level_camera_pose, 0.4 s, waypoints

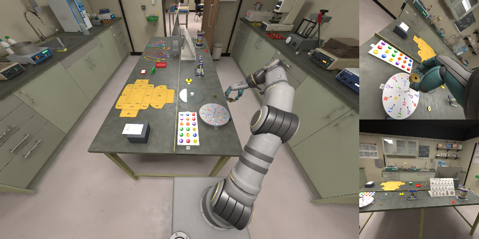R 282 431 509, -5 100 2, -94 -5 35, 21, tips 12 21 105, 20 55 105, 5 54 105. Base. Head 0 50. Camera 687, 0 77 64, 100 0 0
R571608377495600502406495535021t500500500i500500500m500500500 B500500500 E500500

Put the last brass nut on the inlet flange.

R571608377495600502406495535006t500506499i500497499m501498499 B500411500
